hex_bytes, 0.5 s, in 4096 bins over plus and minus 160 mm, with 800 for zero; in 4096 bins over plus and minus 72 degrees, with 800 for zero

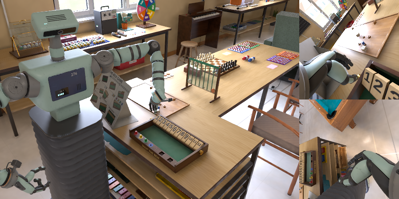R -376 712 664, 44 27 86, 31 85 -42, 28, tips 13 11 104, 13 67 105, 5 37 62. L 35 865 1356, 1 100 4, 39 3 -92, 25, tips 12 -20 104, 20 -58 105, 5 -58 105. Base. Camera 973, 1 50 87, 100 -1 0

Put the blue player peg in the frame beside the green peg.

800800800800800800A55800800800800800800800800800C162799167D47D3661AF9800800800800800800800800800800800800
